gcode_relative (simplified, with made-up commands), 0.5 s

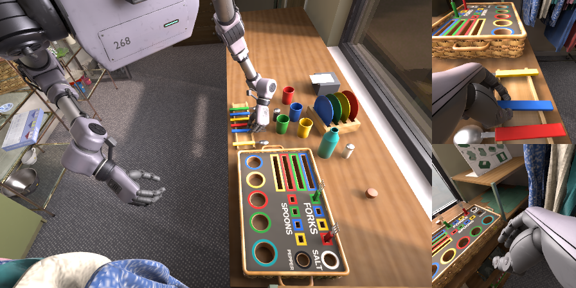R 177 -156 273, 9 72 -69, 96 -25 -14, 26, tips 15 26 125, 22 67 125, 5 67 125, -13 68 122, -33 68 109. L 37 365 27, -32 -43 -85, -91 39 15, 2, tips 14 -34 124, 22 -60 125, 5 -43 73, -11 -40 65, -27 -38 58. Base. Camera 583 -185 851, -54 34 -77, 62 78 -9

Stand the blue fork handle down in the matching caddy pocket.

T1 G91 G1 X0.0 Y0.0 Z0.0 A0.0 B0.0 C0.0 S25.8
T2 G91 G1 X12.7 Y1.0 Z44.3 A0.8 B-1.4 C-0.6 S0.4
T2 M100 (thumb) 2.1 -7.7 -3.6
T2 M100 (index) -1.2 6.9 -4.1
T2 M100 (middle) 0.0 -0.1 -4.7
T2 M100 (ring) -0.1 -0.1 -4.2
T2 M100 (little) -0.1 0.0 -2.5
